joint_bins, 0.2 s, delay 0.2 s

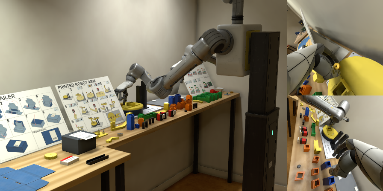R joints 30 51 -37 134 51 -75 21, 528 -158 191, 0 0 -100, 67 75 0, 43, tips 14 21 134, 26 80 135, 7 80 135, -11 43 71. L joints 42 19 -38 77 4 -110 105, 703 241 89, 0 0 -100, -32 -95 0, 23, tips 15 -31 134, 25 -70 135, 7 -69 135, -11 -43 70. Torso joints 801. Base. Camera -758 2058 604, 57 -80 -20, -82 -58 0

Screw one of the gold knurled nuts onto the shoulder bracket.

128 128 128 127 128 129 127 106 128 128 128 128 128 128 128 128 128 128 128 128 117 154 117 159 143 171 76 9 128 129 128 128 128 128 128 127 128 128 128 126 129 128 128 128
